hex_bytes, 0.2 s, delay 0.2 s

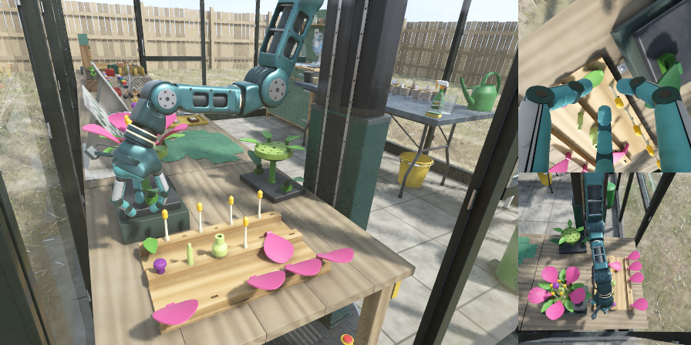R -246 366 611, -7 99 15, 55 -9 83, 35, tips 0 -26 153, 22 13 153, -23 13 153. Base. Camera 509, 2 41 91, 100 -4 0

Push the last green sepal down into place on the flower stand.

800800800800800800C1C800800800800800800800800800800800800
